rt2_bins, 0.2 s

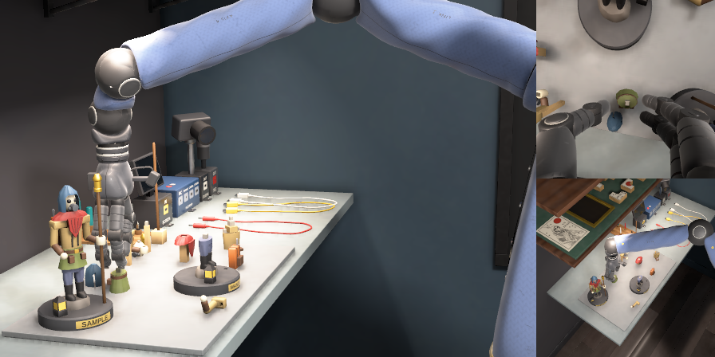R 921 66 86, 0 -1 -100, -45 89 0, 50, tips 0 -37 176, 15 36 178, -15 35 178. Base. Camera -194 1239 548, 54 -82 -20, -84 -55 -2

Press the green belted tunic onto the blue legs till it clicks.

0 128 128 126 128 127 128 171 128 128 128 128 128 128 128 128 128 128 128 128
